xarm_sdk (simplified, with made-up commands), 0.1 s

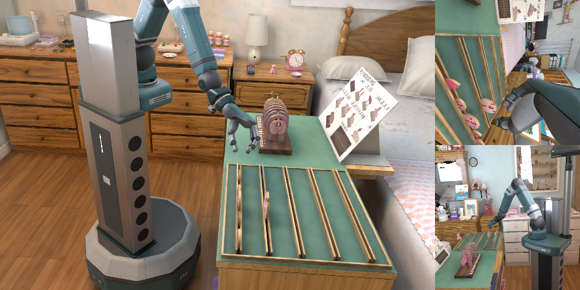R -22 -564 176, -56 -40 -72, 60 -80 -1, 23, tips 15 28 125, 21 66 126, 4 66 125. Base. Camera -800 -1093 706, 68 55 -49, 64 -77 3
arm.set_servo_cartesian([-22.0, -564.3, 175.8, -178.9, 43.6, 37.4])
arm.set_gripper_position(202)
arm.move_thumb(14.8, 28.1, 124.7)
arm.move_index(21.4, 65.6, 125.8)
arm.move_middle(4.4, 66.2, 125.2)
base.move(0.0, 0.0, 0.0)

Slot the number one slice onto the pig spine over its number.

arm.set_servo_cartesian([-23.1, -564.6, 130.5, -178.9, 43.7, 37.4])
arm.set_gripper_position(218)
arm.move_thumb(14.9, 27.1, 124.7)
arm.move_index(21.4, 66.3, 125.9)
arm.move_middle(4.4, 66.8, 125.2)
